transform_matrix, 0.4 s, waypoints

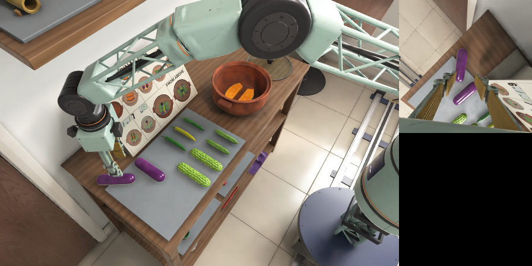R 871 571 873, -2 -2 -100, 62 -79 1, 62. Camera 358 786 1703, 35 -47 -81, -81 -59 -1
matrix: 0.786 0.619 -0.015 0.871 0.618 -0.786 -0.019 0.571 -0.024 0.005 -1.000 0.873; gripper: 0.062

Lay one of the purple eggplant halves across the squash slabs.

matrix: 0.788 0.615 -0.007 0.881 0.615 -0.788 0.000 0.599 -0.005 -0.004 -1.000 0.856
